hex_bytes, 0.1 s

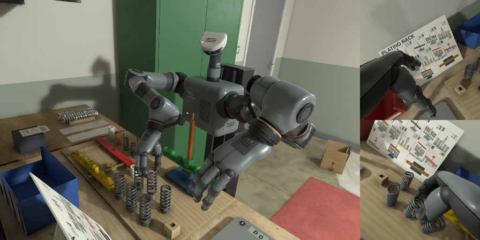R -66 461 668, 17 98 -13, -61 0 -79, 29, tips 17 23 123, 26 69 125, 6 68 125, -13 41 60. L 98 313 425, -16 97 21, 80 0 60, 96, tips 17 13 122, 29 -106 123, 6 -107 125, -18 -107 121. Camera 1486, 2 38 93, 100 -6 0

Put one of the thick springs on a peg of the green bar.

82974573C800800800DB18008147F97FA7F47FB8007F37FC800800800800800800800800800000800800800800800800800800800800800800
